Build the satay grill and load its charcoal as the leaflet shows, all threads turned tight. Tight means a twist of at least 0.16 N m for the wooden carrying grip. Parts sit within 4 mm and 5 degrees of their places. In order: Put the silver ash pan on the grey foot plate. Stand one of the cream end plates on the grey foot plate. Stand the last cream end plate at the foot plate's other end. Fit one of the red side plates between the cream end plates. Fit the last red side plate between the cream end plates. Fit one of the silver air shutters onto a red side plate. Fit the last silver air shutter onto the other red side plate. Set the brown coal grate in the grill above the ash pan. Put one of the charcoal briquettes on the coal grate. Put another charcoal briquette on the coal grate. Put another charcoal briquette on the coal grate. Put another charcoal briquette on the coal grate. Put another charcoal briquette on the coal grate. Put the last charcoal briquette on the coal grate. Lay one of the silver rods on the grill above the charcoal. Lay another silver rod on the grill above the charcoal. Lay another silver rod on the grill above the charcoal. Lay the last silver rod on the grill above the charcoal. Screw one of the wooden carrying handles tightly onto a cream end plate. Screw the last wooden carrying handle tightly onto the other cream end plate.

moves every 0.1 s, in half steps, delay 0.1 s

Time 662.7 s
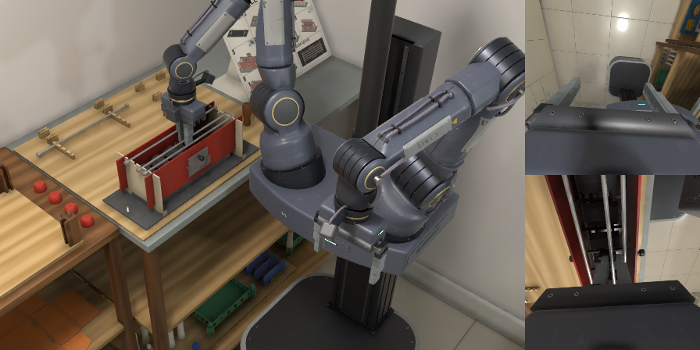C540 R454761598500600500577500436012e506647618 L541726463500600500423500564110e604648504

R500478500
R496456502
R484454508
R465468516
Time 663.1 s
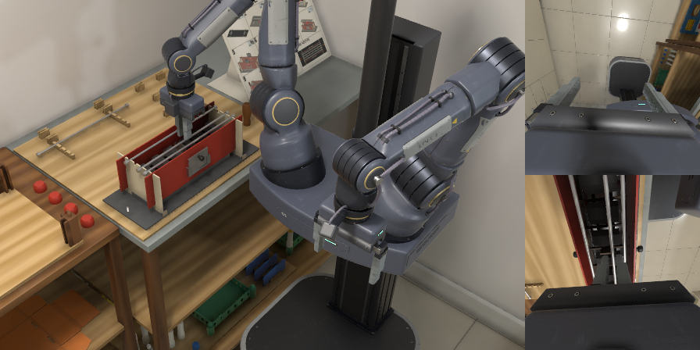C540 R452754599500600500577500436012e511647620 L541726463500600500423500564110e604648504

R436486524
R414500533
R402514537
R398520538
